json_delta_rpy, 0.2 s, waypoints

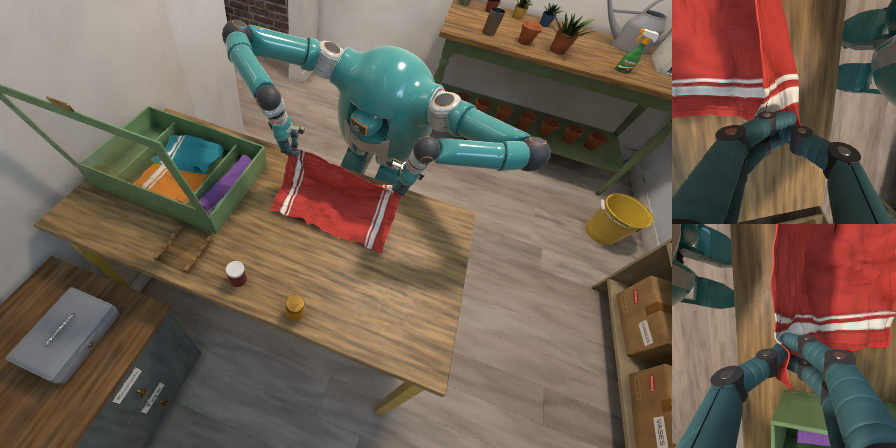R 395 -156 171, -25 21 -95, 95 22 -21, 0, tips 0 -3 145, 12 4 147, -12 3 147. L 322 223 160, -18 -19 -97, -97 -15 21, 0, tips 0 2 143, 12 4 143, -12 -2 146. Base. Camera 1137 373 1021, -53 -23 -81, -52 85 9

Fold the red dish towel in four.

{"right": {"position": {"x": 0.0, "y": 0.0, "z": 0.1}, "rotation": {"roll": 0.0, "pitch": -0.1, "yaw": -0.1}, "thumb": {"thumb_x": 0.0, "thumb_y": 21.4, "thumb_z": -12.4}, "index": {"index_x": 0.0, "index_y": -18.1, "index_z": -9.6}, "middle": {"middle_x": 0.0, "middle_y": -18.5, "middle_z": -9.0}}, "left": {"position": {"x": 0.0, "y": 0.0, "z": 0.1}, "rotation": {"roll": 0.1, "pitch": 0.0, "yaw": 0.1}, "thumb": {"thumb_x": 0.0, "thumb_y": -15.2, "thumb_z": -9.0}, "index": {"index_x": 0.0, "index_y": 7.7, "index_z": -5.0}, "middle": {"middle_x": 0.0, "middle_y": 16.1, "middle_z": -8.6}}, "base": {"forward": 0.1, "left": 0.1, "turn_left": 0.0}}
